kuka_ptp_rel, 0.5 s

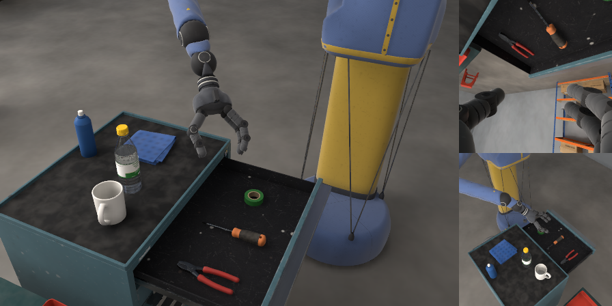R joints 88 63 -104 107 -22 -6 -10, 890 -271 264, 61 52 -60, -69 71 -9, 92, tips 0 -58 177, 15 57 178, -15 57 178. Torso joints 766. Camera 1746 126 922, -75 -33 -58, -41 91 2

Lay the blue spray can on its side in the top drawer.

PTP_REL {A1 2.50, A2 9.08, A3 1.39, A4 2.40, A5 -7.76, A6 -4.69, A7 16.12}
